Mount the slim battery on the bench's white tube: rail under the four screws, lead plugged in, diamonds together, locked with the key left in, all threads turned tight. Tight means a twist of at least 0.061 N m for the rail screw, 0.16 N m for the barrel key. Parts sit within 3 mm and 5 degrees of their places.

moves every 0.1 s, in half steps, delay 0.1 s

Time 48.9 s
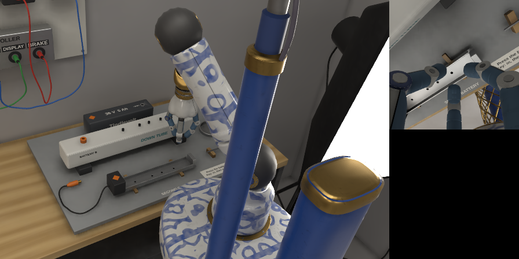C537 R511710521500600499580499440022t500482647i518510647m484510647e503596459

R454488566500528500500t500502500i497498500m502499500
R450500571500526500500t500507498i492495497m508495497
R453506567501524502500t500497502i504502503m496503503
R460506556501522502500i503502502m496502502
R471502539503516501500t500496502
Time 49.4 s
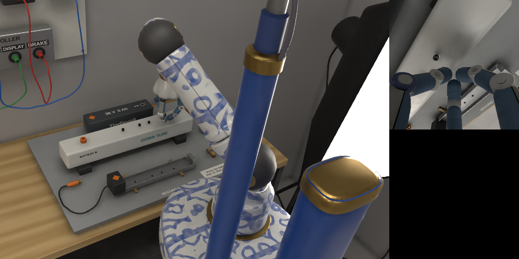C537 R498709540500600498562498421011t500486646i512507646m489507645e494610469

R481502524503508501500
R492500511501504502500
hold
hold
R500500500
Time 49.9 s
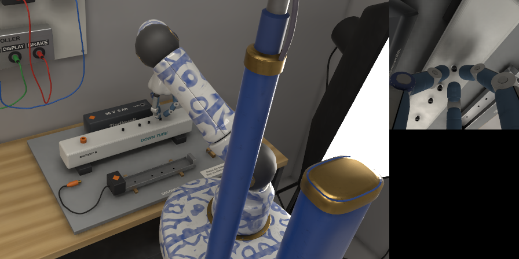C537 R496709543500600499558499419015t500485647i513508646m487508646e493612471

R500502500
R501508502
R501516502503500501500
R501516502
R500512500
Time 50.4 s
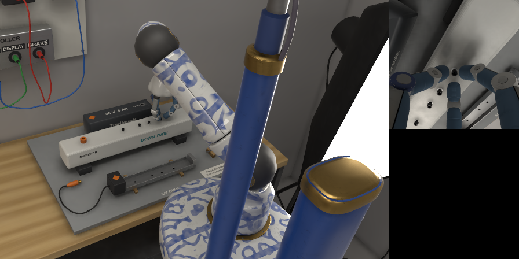C537 R496712544500600500558500419015t500485647i513508646m487508646e492613471

R500510500
R500508500
hold
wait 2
Rt500503500i498499500m502499500
Rt500505500i496498500m504498500
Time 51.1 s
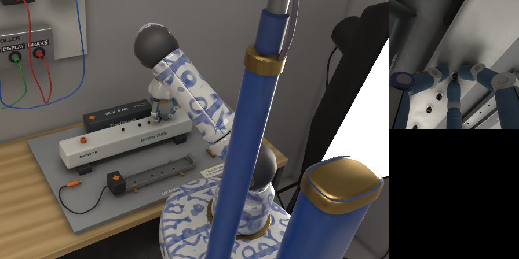C537 R496713544499600500558501419015t500485647i513508646m487508646e492613472

Rt500505500
Rt500505500i496498500m504498500
R499502498t500505500i496497500m504498500
Rt500501500i500499500m501500500
Rt500503498i496497497m504497497
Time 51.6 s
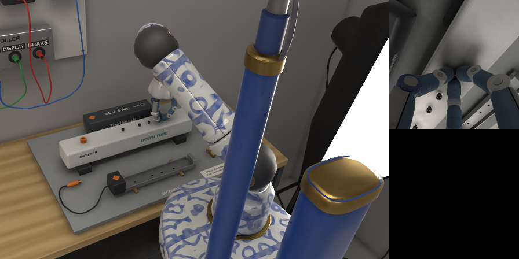C537 R496713544499600500558501419005t500491647i510506647m490506647e492613472

Ri495497497
R502502499500492500500
R502502499500450500500i495499498m503498498
R500502500500406500500e519484510
R500500500500388500500
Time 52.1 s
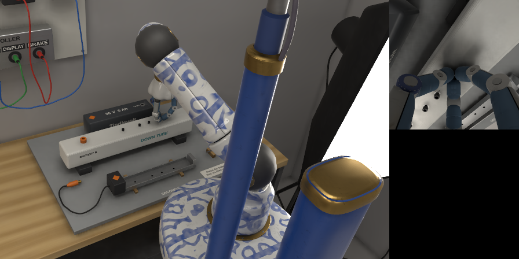C537 R496714543499600500577501436004t500491646i509505646m491505646e494611473

R500500500500384500500
R502502499500384500500i498497498m504500499
R502500499500384500500
R502500499500384500500
R501502502500384500500
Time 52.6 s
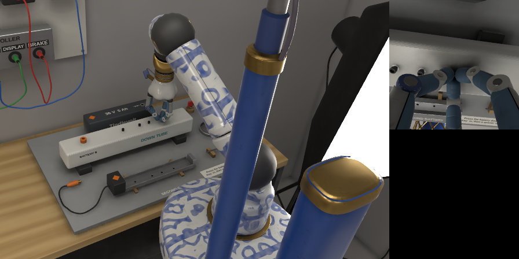C537 R496713543499600500592501540004t500491646i508506646m491505646e504605477

R501502502500384500500
R501502502500384500500
R501502502500384500500e525492512
R501502502500384500500
R500502500500384500500
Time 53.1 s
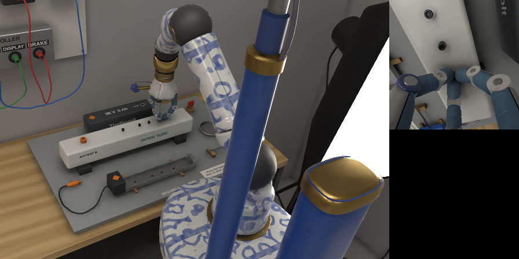C537 R496713543499600499505501600003t500491646i508506646m491505646e512602481

R501502502500386500500
R501502502500386500500
R501502502500384500500
R500502500500384500500i498497499
R500502500500386500500
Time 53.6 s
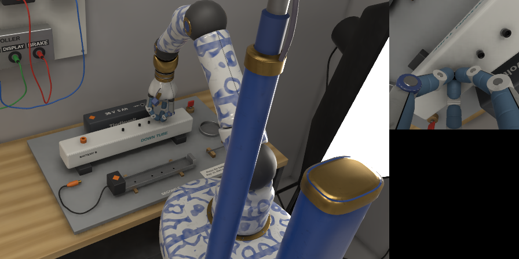C537 R496713543500600499413500549004t500491646i509506646m491505646e520600485

R500502500500384500500
R500502500500384500500
R500502500500384500500
R500502500500384500500e520500512
R500502500499386498500
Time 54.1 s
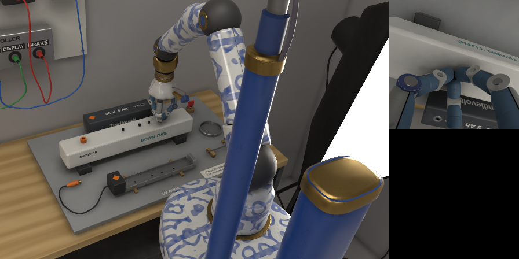C537 R496713543500600500417500444004t500491646i509505646m491505646e528600489

R502502499499384498500
R502502499500384500500
R502502499500392500500t500502499i498498499m503499499
R502502499500434500500t500501500i500499500m501500500
R502502499500486500500t500499500i501500500m500501500
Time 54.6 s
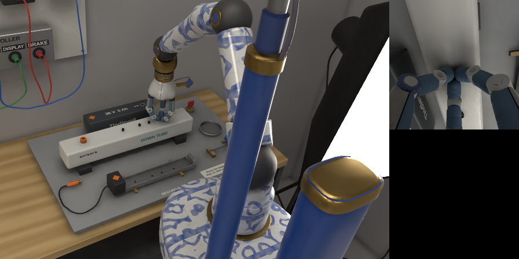C537 R496713543501600500506500400004t500491646i509505646m491505646e535600492

R502502499500546500500t500499500i502501500m499501500
R500502500500594500500t500498500m498501500
R500502500500614500500t500498500i502501500m498501500
R500500500500618500500t500498500i501501500m498501500
R500500500500618500500t500498500
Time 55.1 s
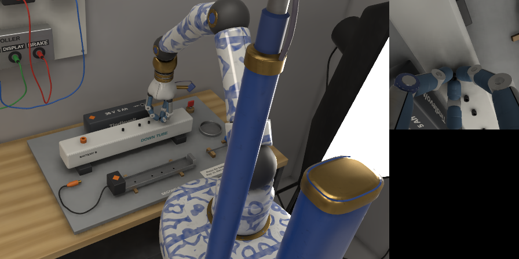C537 R496713543501600500444501417008t500489646i511506646m489506646e529600489

R500500500500618500500
R500500500500616500500
R500500500501616502500t500499500
R500500500500616500500e467502482
R500500500500616500500
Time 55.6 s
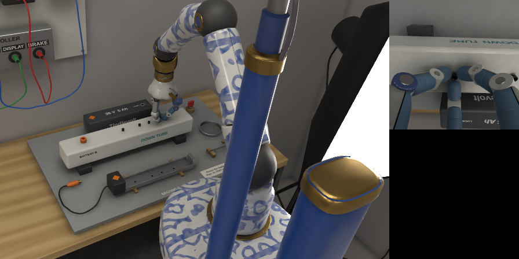C537 R496713543500600500400500503010t500487646i511506646m488507646e523600486

R498500501500616500500m501500500
R500500500500616500500t500501500
R500500500500614500500t500500501
R500500500500616500500t500499500m500499500
R500500500500616500500t500499500m499500500
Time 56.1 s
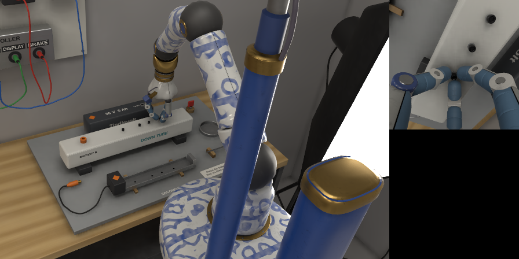C537 R496713543500600499458501591010t500487646i511506646m489507646e515601482

R500500500500614500500
R500500500500616500500e464512481
R500500500500616500500
R499500498502614499500i501500500
R502500499502614499500
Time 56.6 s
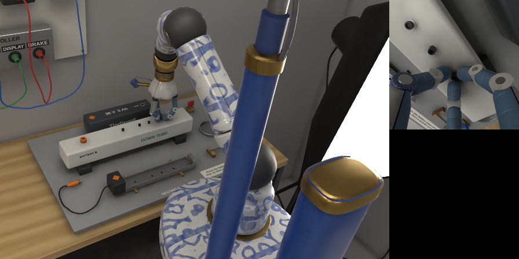C537 R496713543499600499563501578011t500487646i511506646m488507646e506604478

R500500500500616500500
R500500500500616500500
R500500500500616500500
R500500500500616500500t500502500i498500500m501499500e464524484
R499502498500614500500t500504500i497498500m503498500
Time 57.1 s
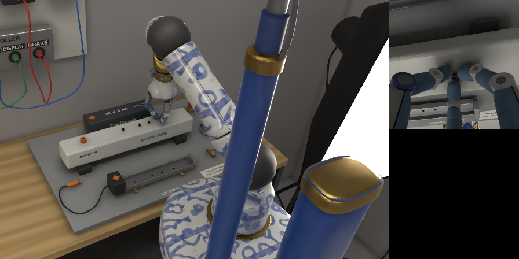C537 R496713543499600500595501469011t500487646i512506646m488507646e495610473

R499502498500606500500t500504500i497498500
R500500500500566500500t500504500i497498500m504498500
R500500500500524500500t500499500i501501500m504498500
Rt500501499i498500499m501499499
Rt500504498i494498497m504497497
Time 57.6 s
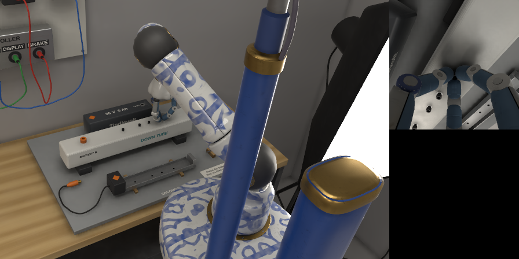C537 R496713543499600500558501418006t500489647i511505647m491505647e492613471

Ri494497498m502498498
Rt500503499
R500500500500472500500i496498498m503499498
R503502501500426500500
R503500501500396500500
